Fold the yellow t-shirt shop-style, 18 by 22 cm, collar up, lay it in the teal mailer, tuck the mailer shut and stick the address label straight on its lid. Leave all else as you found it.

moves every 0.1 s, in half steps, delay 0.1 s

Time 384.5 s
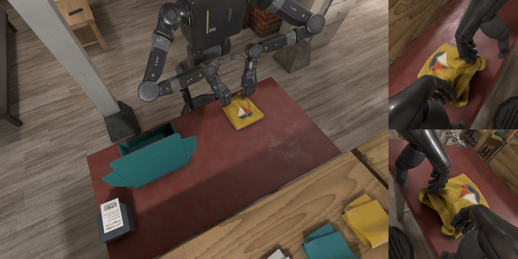C561 R529724422495599513580512441048t515516624i521580625m504578625r488578622l473580609e439672396 L560724437493599512502489599047t515484624i521422625m504422625r487422622l472420609e638658479

R492464506501488504500 L499464510505512497500e506468487
R493454502499484504500i500499500 L500454506505516497500e511456487
R494456498499482504500 L503456503503518497500e511456491
R496458494497480501500 L506458500499520497500
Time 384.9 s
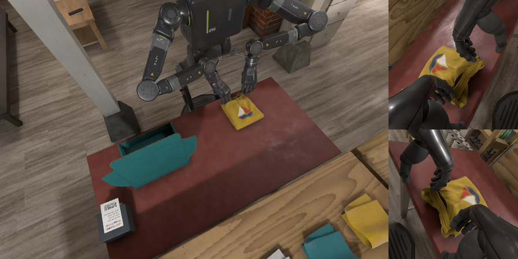C561 R527718423491599512584514447047t515516624i521577625m504578625r488578622l473580609e440667393 L560718439496599515510486598047t515484624i521422625m504422625r487422622l472420609e640651477

R498462487495480496500 L511462493494520498500
R502464480494480494500 L513464485492520499500
R505468472494480494500 L515468480490520497500
R509472467493480496500 L518472472490520497500
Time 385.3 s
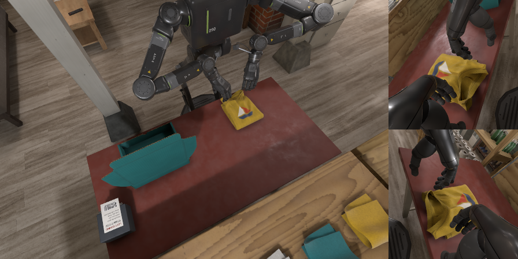C561 R527711420492599508590511459047t515516624i521577625m504578625r488578622l473580609e437661391 L562711437499599511523489597047t515484624i521422625m504422625r487422622l472420609e643645480

R510480463493480496500 L519480466492520498500
R512486462495482496500 L521486463494518500500
R512492462496486494500 L519492466494514500500
R509494473497492497500 L514494477496508501500
